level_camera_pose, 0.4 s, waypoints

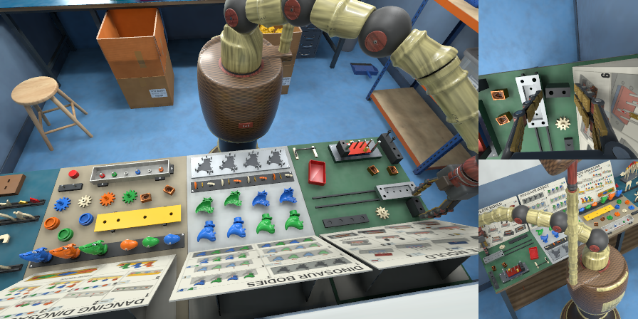R 643 739 333, -1 100 1, 5 1 -100, 72. Base. Camera 800, 2 83 56, 100 -2 0
R661685333499600501505501400072 B500500500

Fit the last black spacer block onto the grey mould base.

R660688333
